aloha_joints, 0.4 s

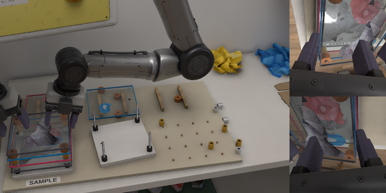R joints 0 28 -89 130 -2 -86 98, 51 -10 936, 4 27 -96, -16 -95 -28, 56. L joints -6 45 -76 136 10 -76 70, 69 109 936, -5 -28 -96, -16 -95 28, 56. Torso joints 634. Base. Camera -801 46 1628, 76 -26 -60, -33 -94 0
[-0.104, 0.786, -1.321, 2.380, 0.169, -1.324, 1.216, 0.60, -0.007, 0.489, -1.553, 2.266, -0.036, -1.502, 1.716, 0.60, 0.634, 0.000, 0.000, 0.000]

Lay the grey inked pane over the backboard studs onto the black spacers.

[-0.104, 0.783, -1.321, 2.369, 0.169, -1.315, 1.213, 0.60, -0.009, 0.491, -1.553, 2.257, -0.039, -1.490, 1.716, 0.60, 0.634, 0.000, 0.000, 0.000]
